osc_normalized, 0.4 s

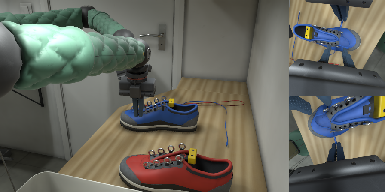R 722 140 89, 1 6 -100, 100 -2 1, 4. L 708 247 112, 33 -28 -90, -94 -2 -34, 36. Base. Camera 863 -609 467, -15 91 -38, 99 15 -1

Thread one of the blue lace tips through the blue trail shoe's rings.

[0.012, -0.088, 0.044, -0.115, 0.013, -0.040, 1.00, 0.002, -0.004, 0.000, 0.000, 0.000, 0.000, 0.34, 0.000, 0.000, 0.000]
